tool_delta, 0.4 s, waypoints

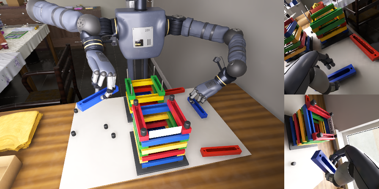R -139 321 428, -27 91 -31, 75 0 -66, 22, tips 14 28 124, 24 66 125, 7 66 125, -10 43 56, -22 42 51. L 276 505 617, -6 98 20, 96 0 27, 41, tips 15 -18 124, 24 -75 126, 7 -74 125, -10 -40 66, -21 -40 59. Base. Camera 564, 0 61 79, 100 0 0

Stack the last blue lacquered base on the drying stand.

R630531443521500547485t502523492i498489497m499488495r500500500l500500500 L499501505499499500500t500500500i500500500m500500500r500500499l500500500 B500500500
